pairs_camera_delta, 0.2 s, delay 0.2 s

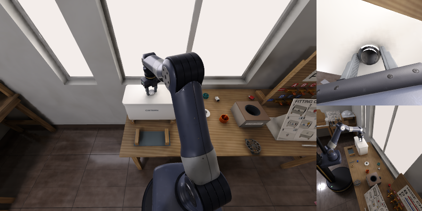R -43 -90 792, 0 63 77, 84 -42 34, 48. Base. Camera 802, 0 -63 -78

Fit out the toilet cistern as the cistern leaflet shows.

position x=+0 y=+0 z=+0 rotation rx=-0.1 ry=+0.0 rz=-0.1 grip=+15 | base forward=+0 left=+0 turn_left=+0.0
